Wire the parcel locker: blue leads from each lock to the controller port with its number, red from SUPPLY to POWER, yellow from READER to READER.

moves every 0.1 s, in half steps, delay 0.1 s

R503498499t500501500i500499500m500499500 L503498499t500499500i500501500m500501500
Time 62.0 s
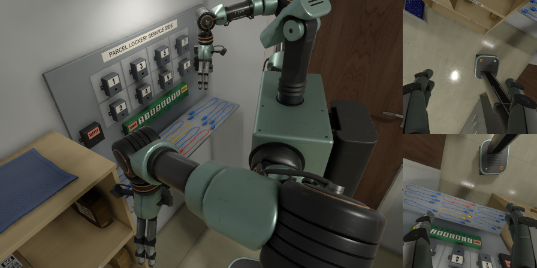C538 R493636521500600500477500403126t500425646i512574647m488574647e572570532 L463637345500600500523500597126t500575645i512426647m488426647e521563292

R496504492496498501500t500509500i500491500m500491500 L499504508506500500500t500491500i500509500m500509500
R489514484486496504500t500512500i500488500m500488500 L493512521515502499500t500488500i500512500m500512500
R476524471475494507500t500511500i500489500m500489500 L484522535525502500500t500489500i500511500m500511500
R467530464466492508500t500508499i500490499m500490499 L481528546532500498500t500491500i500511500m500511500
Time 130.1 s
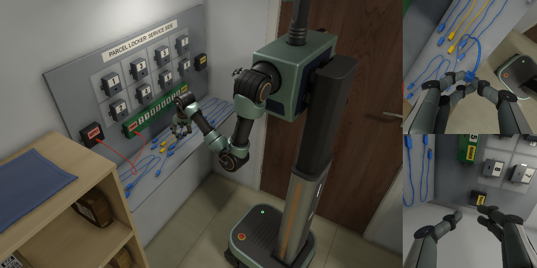C538 R531689619420514558474404487026t500478645i512521647m488521647e643688540 L457713519480596519598519506000t500510644i512485647m488504642e518695459

B501503539
B500501518
hold
L504496501
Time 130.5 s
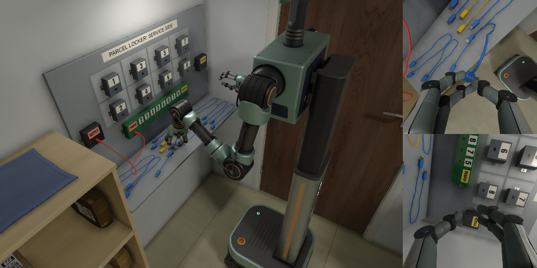C538 R515689611414514549475404484026t500478645i512521647m488521647e636688546 L453713503478596517597519517000t500510644i512485647m488504642e521695451

hold
hold
hold
hold
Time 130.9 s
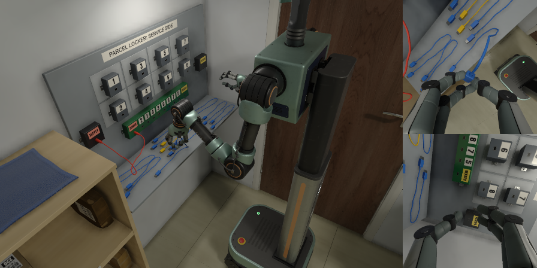C538 R516689611414514549475404484026t500478645i512521647m488521647e636688546 L454713504478596517597519517000t500510644i512485647m488504642e522695451

hold
hold
L497498510502506507500
L491500522501514515500
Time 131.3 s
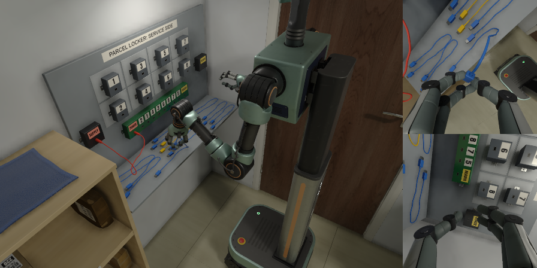C538 R516689611414514549475404484026t500478645i512521647m488521647e636688546 L454713504478596517597519517000t500510644i512485647m488504642e521695451

L484500535503520522500
L483500541503524528500
L479498539503528530500
L478498535500528532500t500486494i500521491m500504498
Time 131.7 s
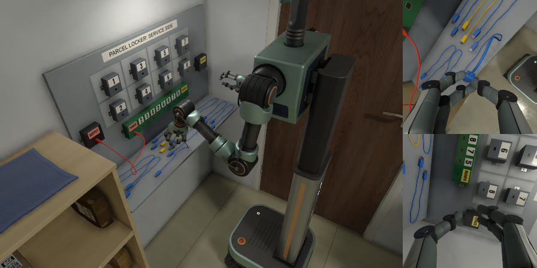C538 R516689611414514549475404484026t500478645i512521647m488521647e636688546 L450713510468592523595532505000t500510644i512485647m488504642e527696457

L476498530498528531500t500488495i500520492m500503499
L479498527496528530500t500486494i500521491m500504498
L480498523493528527500t500488495i500519492m500503499
L481498519493528527500t500488494
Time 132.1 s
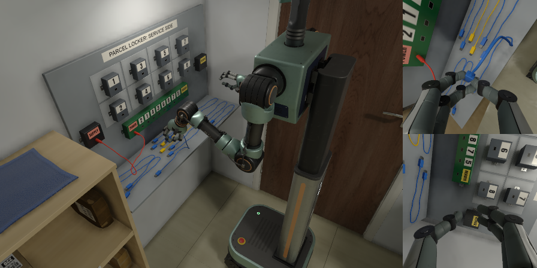C538 R516689611414514549475404484026t500478645i512521647m488521647e636688546 L445713517454584530585551486000t500510645i512485647m488504642e533696461

L482498517491528527500
L485498514489530526500m500503498
L486498510488530523500
L490500505486530523500
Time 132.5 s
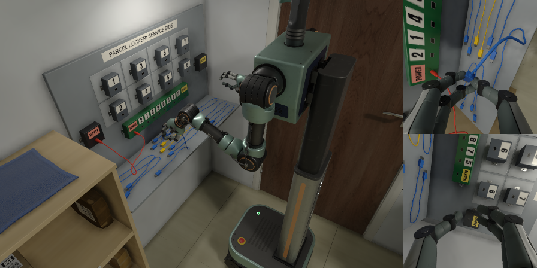C538 R516689611414514549475404484026t500478645i512521647m488521647e636688546 L441712522446576535569564466000t500510645i512485647m488504643e536696462

L492500504487532521500
L495498503485532520500
L497498501484532518500
L498498499483532520500
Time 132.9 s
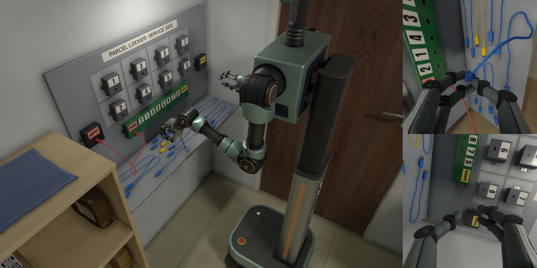C538 R516689611414514549475404484026t500478645i512521647m488521647e636688546 L439712523443571540549569446000t500510644i512485647m488505642e536696459

L499496497484530518500
L501496498482530517500
L500496500482532517500
L500498500482532517500
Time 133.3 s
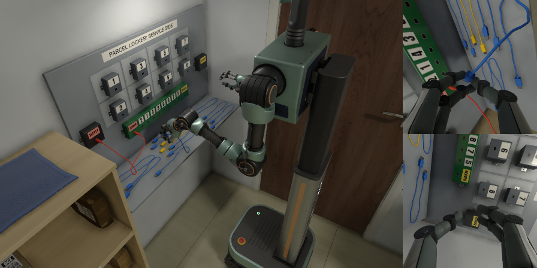C538 R516689611414514549475404484026t500478645i512521647m488521647e636688546 L438712523443569544526566429000t500510644i512485647m488505642e535696456

L498498499482532517500
L498498499480532517500
L495498503480532517500
L492498506482532515500
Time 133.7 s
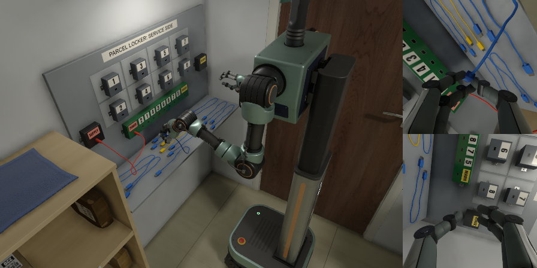C538 R516689611414514549475404484026t500478645i512521647m488521647e636688546 L438712524445569548500557418000t500510644i512485647m488505642e532696453

L484498511482532515500
L474500517482530515500
L453500529485524514500
L439500539490518511500
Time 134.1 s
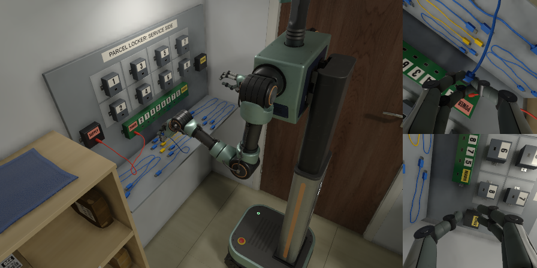C538 R516689611414514549475404484026t500478645i512521647m488521647e636688546 L434712526448569551475544414000t500510644i512485647m488505642e526696453

L443498538494510506500
L457498530
L470496522500502500500i500520491
L476496515
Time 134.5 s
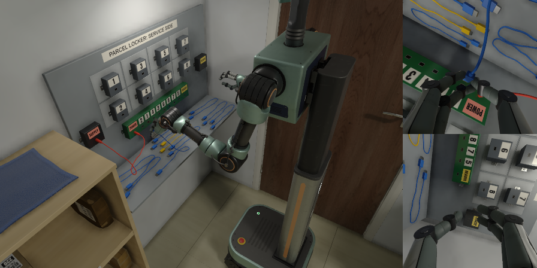C538 R516689611414514549475404484026t500478645i512521647m488521647e636688546 L423713534449569551466538414000t500510644i512485647m488505642e516694460

L482496509
L489496507
L494498504
hold
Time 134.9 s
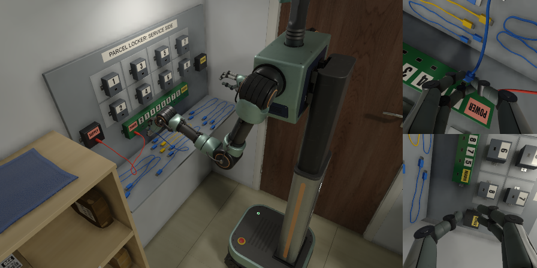C538 R516689611414514549475404484026t500478645i512521647m488521647e636688546 L419712537450569552465538415000t500510644i512486647m488505642e512692463

hold
hold
hold
L494496504499498504500
L489496509498494506500
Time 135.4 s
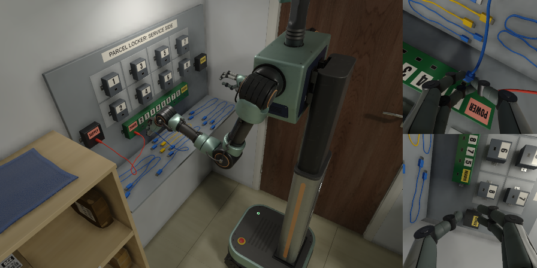C538 R516689611414514549475404484026t500478645i512521647m488521647e636688546 L418712537450569552465538415000t500510644i512486647m488505642e511692463

L486496512498492506500
L486496512499492504500
L486494510
L489496507499498502500
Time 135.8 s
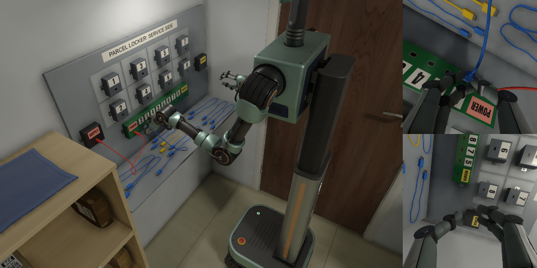C538 R516689611414514549475404484026t500478645i512521647m488521647e636688546 L415712540445568548468536412000t500510644i512486647m488505642e511691467

L492500504
L492500504
L492500504
L492498504t500486494i500521491m500504498
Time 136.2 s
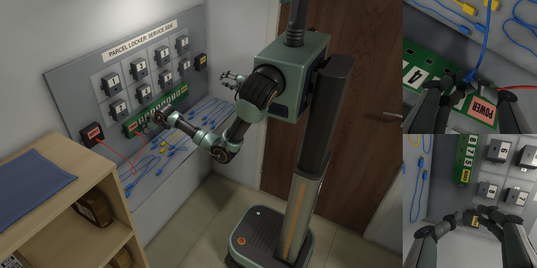C538 R516689611414514549475404484026t500478645i512521647m488521647e636688546 L413712541444568548468536412000t500510644i512486647m488505642e510691469

Lt500483491i500523489m500506496
Lt500479489i500526487m500509494
Lt500476486i500528485m500511493
Lt500473484i500531483m500513492
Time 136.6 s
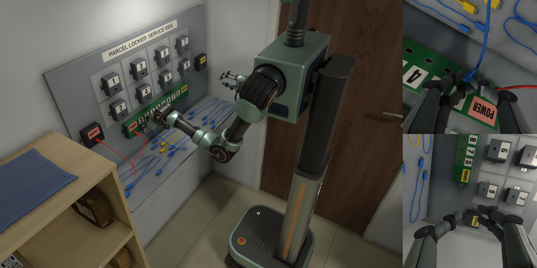C538 R516689611414514549475404484026t500478645i512521647m488521647e636688546 L412712541444568548468536412000t500510644i512486647m488506641e509690470

Lt500471481i500533481m500515490
Lt500471482
hold
L495500503i500534481m500513491
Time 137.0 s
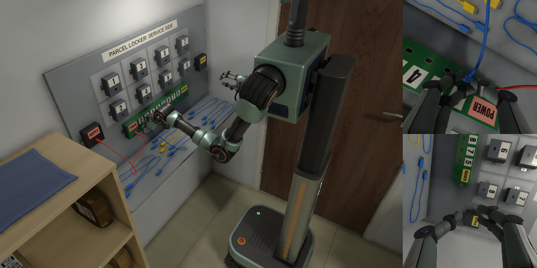C538 R516689611414514549475404484026t500478645i512521647m488521647e636688546 L412712541444568548468536412000t500509644i512486647m488507641e509690470

L492502506
L487502508
L484502511
L481502513
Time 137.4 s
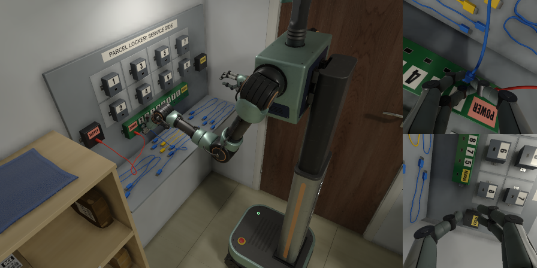C538 R517688611414514549476404484026t500478645i512521647m488521647e636688546 L412712542445568548468536412000t500509644i512486646m488507641e508690470

L480504515
L478506516t500470479i500530485
L480508515
hold
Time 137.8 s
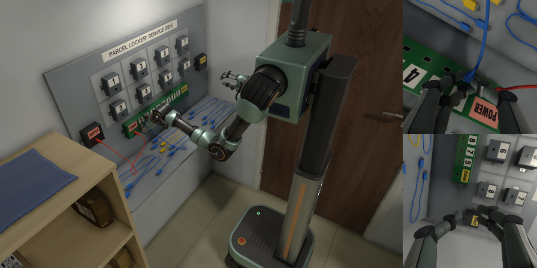C538 R517688611414514549476404484026t500478645i512521647m488521647e636688546 L411712542445568548468536412000t500508643i512485646m488507641e507689471

hold
hold
L492502504t500484492i500517494m500507496
L501498498t500500501i500501500m500501500
L501498496t500501500i500499500m500499500
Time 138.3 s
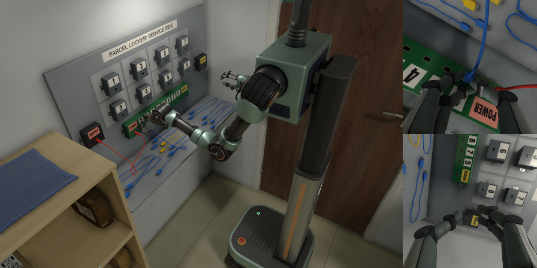C538 R517688611414514549476404484026t500478645i512521647m488521647e636688546 L411712542445568548468536412000t500508643i512485647m488507641e507689471

L503500497t500502500i500498500m500497500
L503500497t500503499i500497500m500496500
L506498496500500500500t500508500i500493499m500485502
L508494494t500509501i500491499m500478504
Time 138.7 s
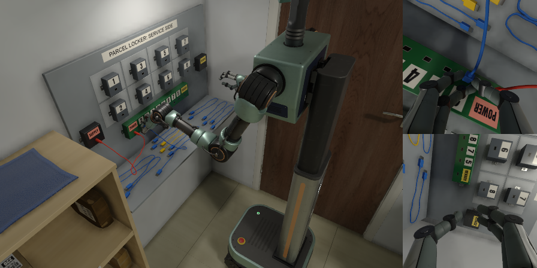C538 R516689612414514549475404484026t500478645i512521647m488521647e636688546 L411712542444568548468536412001t500511643i512482647m488505641e508690471

L511490491t500508502i500495500m500478505
L524478485t500505502i500500501m500485504
L538466473t500503501i500503500m500491502
L562462459503496499500i500503500
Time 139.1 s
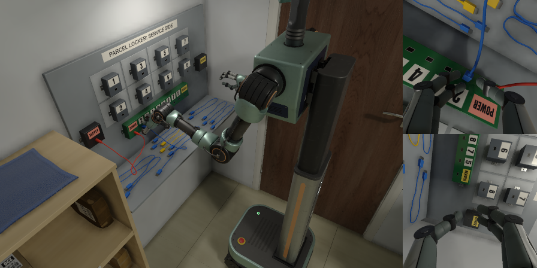C538 R516689611414514549475404484026t500478645i512521647m488521647e636688546 L413710540444568548468536412024t500520645i512475647m488483645e509691469

L578466448507494498500
L589478441511490497500t500501500
L591490439516486497500
L589498439519480494500
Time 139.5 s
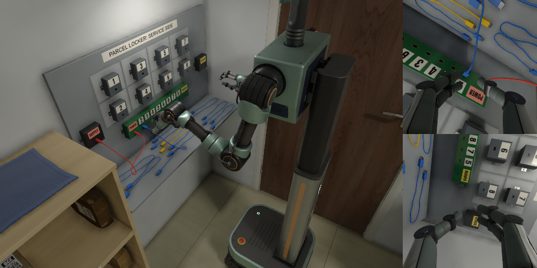C538 R516689611414514549475404484026t500478645i512521647m488521647e637688546 L428704531443566548472540413026t500522645i512478647m488479646e522695460

L586500437520476490500
L574500442517472487500
L560500446513470485500
L543498453510470482500
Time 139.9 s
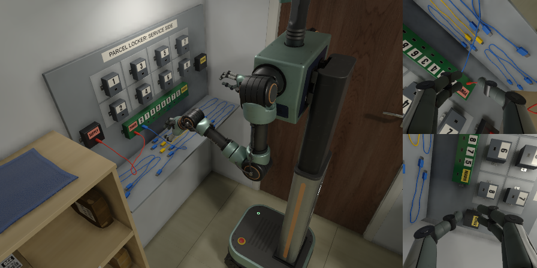C538 R516689611414514549475404484026t500478645i512521647m488521647e636688546 L445704518440564547489552415027t500523645i512478647m488479646e541696449

L529498457504470480500
L516496465502468480500
L509498467500468479500
L505496472499468479500
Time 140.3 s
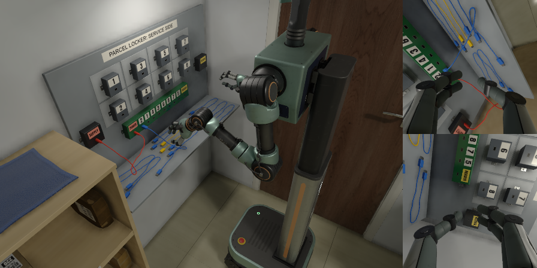C538 R516689611414514549475404484026t500478645i512521647m488521647e636688546 L451704509439570537515556418027t500523645i512478647m488479646e548695449

L502494473496470480500
L502494480497474484500
L503494484497480489500
L503496490498490493500
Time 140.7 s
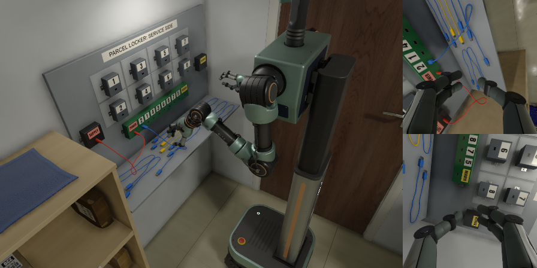C538 R516689611414514549475404484026t500478645i512521647m488521647e636688546 L452703503443579523539551423027t500523645i512478647m488479646e545695454

hold
hold
hold
hold
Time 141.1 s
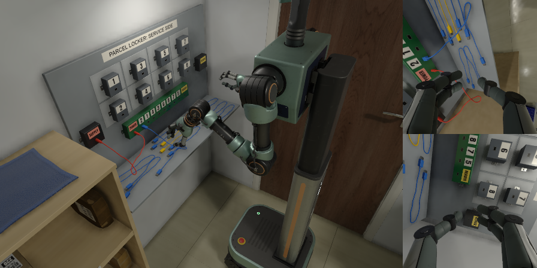C538 R516689611414514549475404484026t500478645i512521647m488521647e636688546 L452703502444581520544549425027t500523645i512478647m488479646e544696456

hold
L500500500
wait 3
B496499500
B484496500
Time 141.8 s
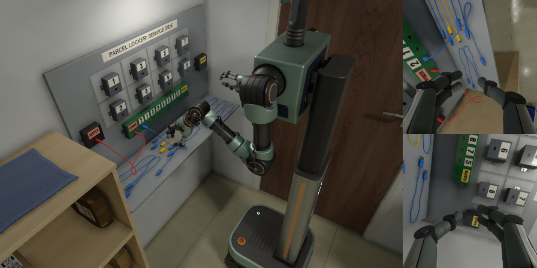C538 R516689611414514549475404484026t500478645i512521647m488521647e636688546 L452703502444581520544549425027t500523645i512478647m488479646e544696456

B468492500
B457489501
B456489501
L509494497 B465491501
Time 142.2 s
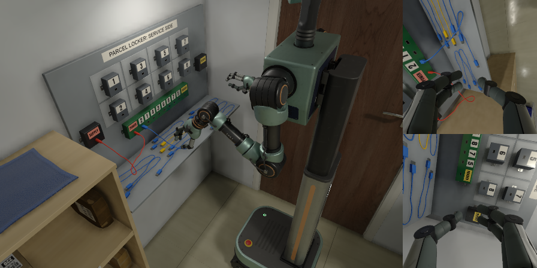C538 R528689606414514549475404484026t500478645i512521647m488521647e647688542 L464703498444581520544549425027t500523645i512478647m488479646e555695452

B481495500
hold
hold
hold
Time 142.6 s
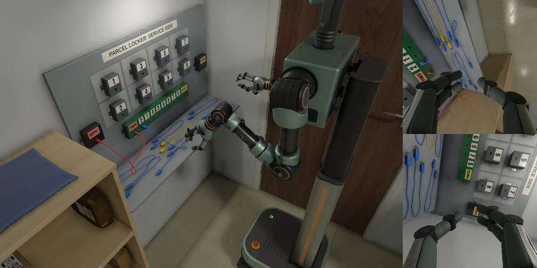C538 R536688604414514549476404484026t500478645i512521647m488521647e656688539 L472703495444580520544549425027t500523645i512478647m488479646e564696449

hold
hold
hold
hold
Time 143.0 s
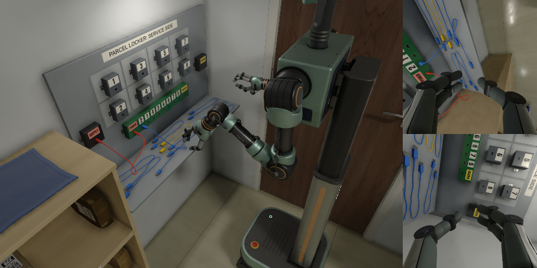C538 R535689604414514549476404484026t500478645i512521647m488521647e655688539 L471703495444580520544549425027t500523645i512478647m488479646e563696449

hold
hold
hold
R503500497 L503500499
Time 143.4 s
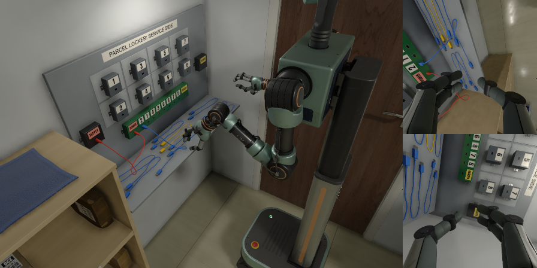C538 R535689604414514549475404484026t500478645i512521647m488521647e656688539 L471703495444581520544549425027t500523645i512478647m488479646e563696449

R503506497e500510500 L503508497e500510500
R503520499e500524500 L503520497e500524500
R500536500e499538502 L501536498e500538500
R500546500e501542498 L500546500e503542499
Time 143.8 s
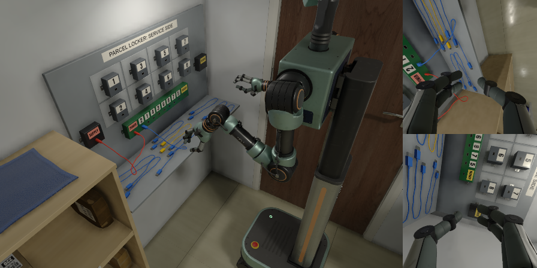C538 R535692604414514549475404484026t500478645i512521647m488521647e655690539 L471706495444581520544549425027t500523645i512478647m488479646e563698449

R501554498e499544496 L500554500e506544496
R503546499e501542498 L503546499e503542497
R503542499e500544500 L503542497e501544498
R501542498e500544500 L503544499e500544500
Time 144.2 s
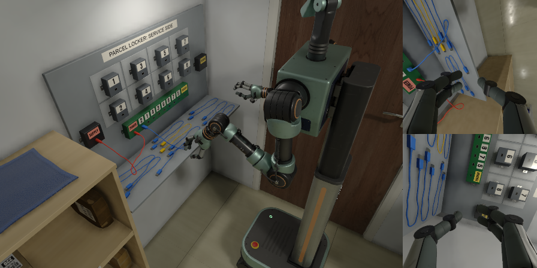C538 R535702604414514549476404484026t500478645i512521647m488521647e655699538 L471717495444581520544549425027t500523645i512478647m488479646e564706448

R501544498e499544497 L501544498e500544500
R501540498e500542500 L500542500e500542500
R501540498e500544500 L501542498e500544500
R501540498e501544503 L501540498e499544502
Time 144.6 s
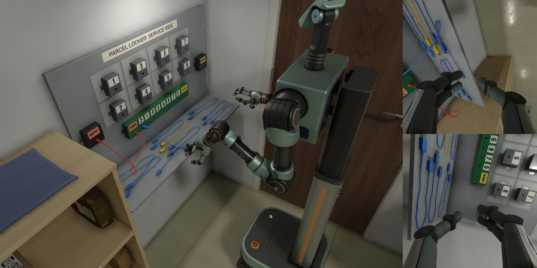C538 R535712604414514549476404484026t500478645i512521647m488521647e655708538 L471726495444581520544549425027t500523645i512478647m488479646e564715448

R503538499e502542501 L501538498e497544501
R503540499e502542501 L501540498e499542502
R501542498e500544500 L503542499e500544500
R501538498e499544502 L503538499e499544504
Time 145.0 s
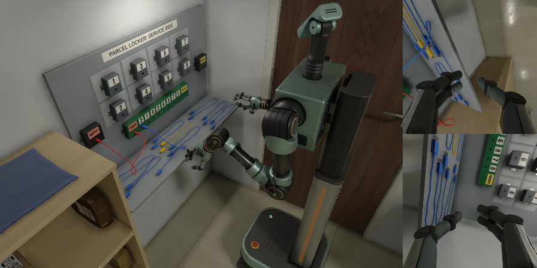C538 R535720604414514549475404484026t500478645i512521647m488521647e655717538 L471735495444581520544549425027t500523645i512478647m488479646e564724448

R501526498e501542504 L500526500e494542506
R503514499e501528504 L500516500e494528504
R500504500
hold
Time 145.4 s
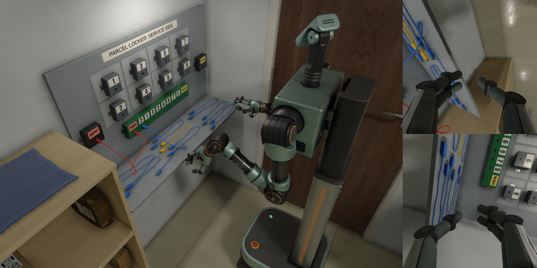C538 R535725604414514549475404484026t500478645i512521647m488521647e656725539 L471740495444581520544549425027t500523645i512478647m488479646e563732449

hold
hold
L486498498498492499500
L470496496495482496500
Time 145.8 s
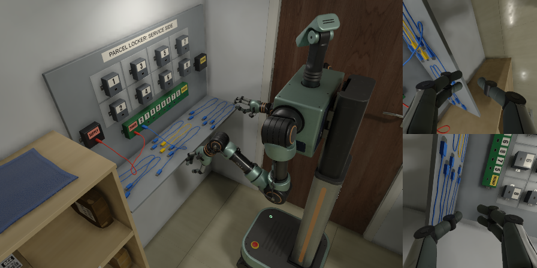C538 R535725604414514549476404484026t500478645i512521647m488521647e655725539 L471740495444581520544549425027t500523645i512478647m488479646e563732449

L455496496492472493500
L448496498491468489500
L444496498490466486500
L444494498488466486500
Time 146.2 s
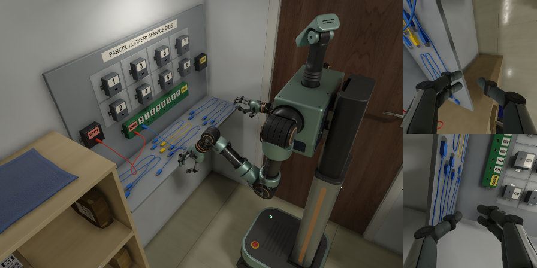C538 R535725604414514549475404484026t500478645i512521647m488521647e655725539 L461739495447585504561542433027t500523645i512478647m488479646e553732456

L448496500487468483500
R503498499 L451496501487468483500
L453500503487466487500
L453502503487466489500
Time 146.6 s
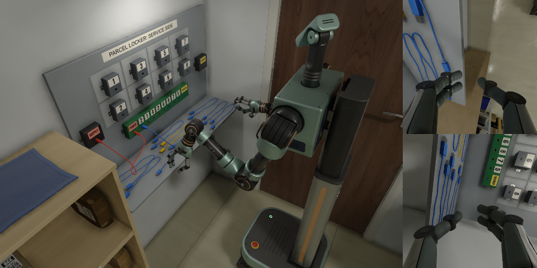C538 R535725604414514549475404484026t500478645i512521647m488521647e655725539 L451739494458590485580528446027t500523645i512478647m488479646e534728465

L456504507485466493500
L456504507482468498500
L458506512480468502500
L460506514479470506500
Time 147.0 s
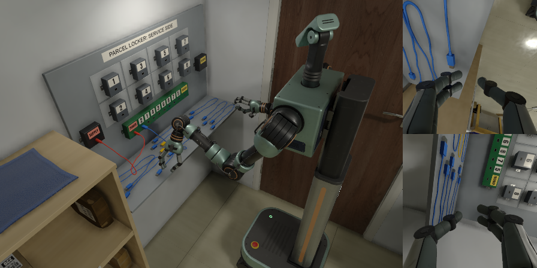C538 R535725604414514549475404484026t500478645i512521647m488521647e656725539 L441740496468588465591519464027t500523645i512478647m488479646e522721474

L461504517478472510500
L463504515475476513500
L467506517474482517500
L470508515475488517500
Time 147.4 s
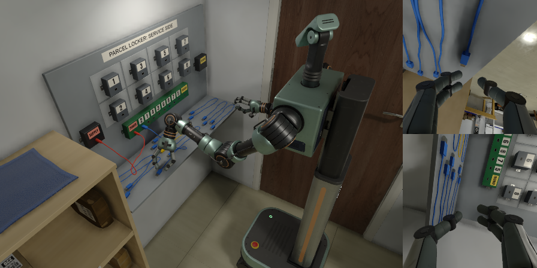C538 R535725604414514549475404484026t500478645i512521647m488521647e656725539 L433741499471578445596521479027t500523645i512478647m488479646e513712483

L479510508483494513500
L490508499494498506500
L497506495
hold
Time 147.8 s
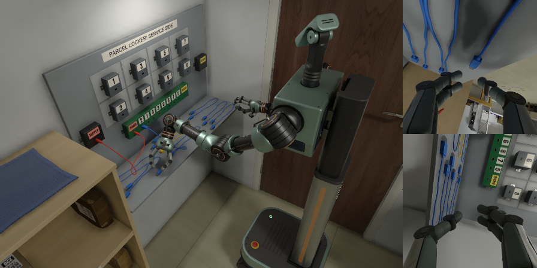C538 R535726604414514549475404484026t500478645i512521647m488521647e656725539 L429743500468570436595527481027t500523645i512478647m488479646e510706488

L501500498500500500500
hold
L503498499
hold
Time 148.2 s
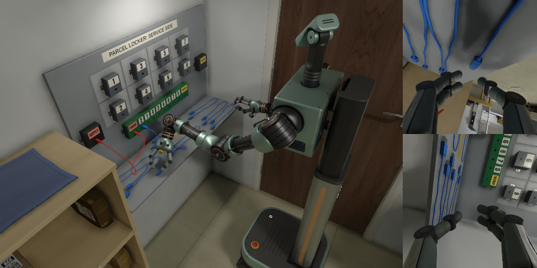C538 R535726604414514549475404484026t500478645i512521647m488521647e656725539 L429743500468570436595527481027t500523645i512478647m488479646e510706488

hold
hold
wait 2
L503508503500498500500
L506516506
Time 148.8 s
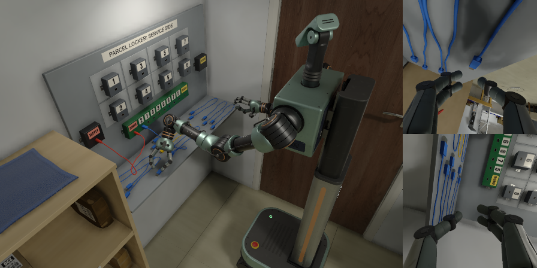C538 R535726604414514549475404484026t500478645i512521647m488521647e656725539 L429743500468570436595527481027t500523645i512478647m488479646e510706488

L508520509500496500500
L506522508500496500500m500499500
L504522506t500495499i500505499m500503500
L502522501t500497500i500503500m500502500
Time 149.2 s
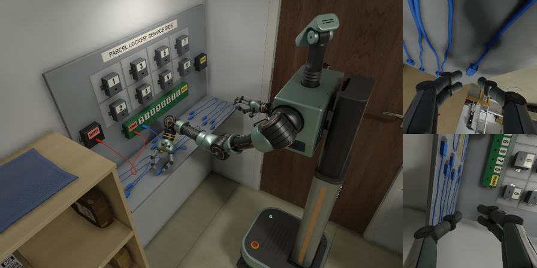C538 R535725604414514549475404484026t500478645i512521647m488521647e656725539 L430748502469569435595526483027t500523645i512478647m488479646e509704489

L501516498t500496500i500504500m500504500
L501510498t500491497i500507498m500507498
L501510498502500501500t500479491i500517494m500517494
Lt500478490i500519493m500518493
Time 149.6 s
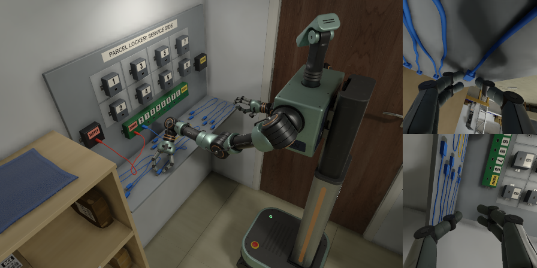C538 R535725604414514549476404484026t500478645i512521647m488521647e656725539 L430750502470569435595526484017t500517644i512483646m488482646e509703489

Lt500473484i500525488m500522489
L501500498t500476486i500526488m500515493
L499490497t500476485i500530486m500511495
L501478496t500477487i500531485
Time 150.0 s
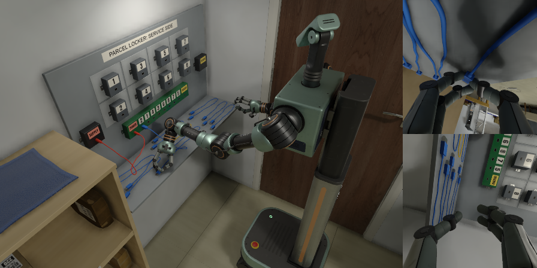C538 R535725604414514549476404484026t500478645i512521647m488521647e656725539 L430751502469570435595527484000t500507641i512484646m488501638e509704489

L506464494t500480488m500507497
L508466494t500485492i500528487m500504499
L506480496t500490496i500524490m500500501
Lt500495499i500520493m500496503
